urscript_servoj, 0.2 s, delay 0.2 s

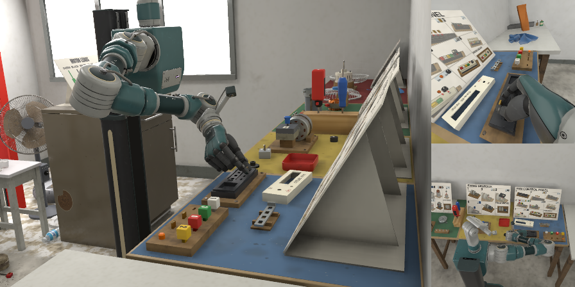R joints 59 71 -91 133 10 -99 172, 465 -310 44, 70 2 -72, 4 -100 1, 1, tips 16 35 125, 16 57 126, 6 45 65, -10 41 58, -21 41 53. Torso joints 630. Camera 824 -1332 383, -38 89 -24, 92 38 -6
servoj([1.0301, 1.2351, -1.5891, 2.3178, 0.1757, -1.7193, 3.0030])
rq_move(252)
set_thumb([0.016, 0.035, 0.125])
set_index([0.016, 0.057, 0.126])
set_middle([0.006, 0.045, 0.065])
set_ring([-0.010, 0.041, 0.058])
set_little([-0.021, 0.041, 0.053])
set_torso([0.630])

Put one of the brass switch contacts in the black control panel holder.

rq_move(246)
set_thumb([0.016, 0.033, 0.125])
set_index([0.016, 0.059, 0.126])
set_ring([-0.010, 0.041, 0.059])
set_little([-0.021, 0.040, 0.054])
